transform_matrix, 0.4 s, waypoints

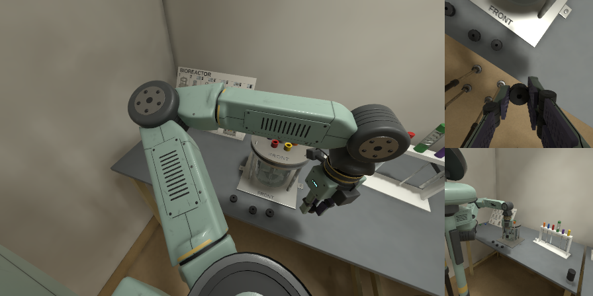R 503 -110 943, 1 0 -100, 56 -83 1, 24. Base. Head 22 45. Camera 232 30 1351, 66 26 -70, 37 -93 0
matrix: 0.828 0.561 0.007 0.503 0.561 -0.828 -0.003 -0.110 0.004 0.007 -1.000 0.943; gripper: 0.024
base: 0.000 0.000 0.000
head: 0.378 0.778

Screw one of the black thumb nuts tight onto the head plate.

matrix: 0.593 0.805 0.003 0.547 0.805 -0.593 -0.002 -0.098 0.000 0.004 -1.000 1.024; gripper: 0.015
